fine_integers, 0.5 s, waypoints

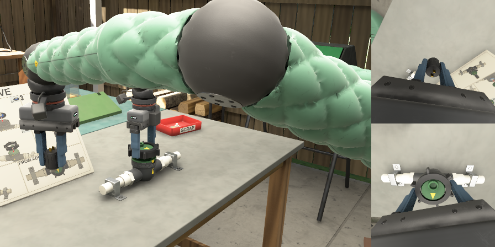R 780 299 97, 0 0 -100, 27 -96 0, 81. L 750 615 167, 0 0 -100, 85 52 0, 30. Camera 38 1082 511, 58 -76 -30, -79 -61 3
77955,29869,9671,-31100,-4223,37,8097,74958,61487,16714,-15363,-27396,18,2989

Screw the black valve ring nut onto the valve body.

77885,29816,7743,-31096,-4219,23,6609,74932,61480,16760,-15366,-27399,25,1615
